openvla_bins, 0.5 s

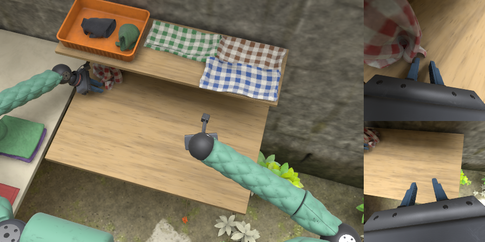R 68 61 1520, 2 -9 100, 100 -7 -3, 40. L -385 -157 1971, 66 23 72, 20 87 -46, 25. Base. Camera 1705, 1 -46 -89

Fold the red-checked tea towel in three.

128 128 128 128 128 128 92 145 126 134 128 128 128 58 128 128 128
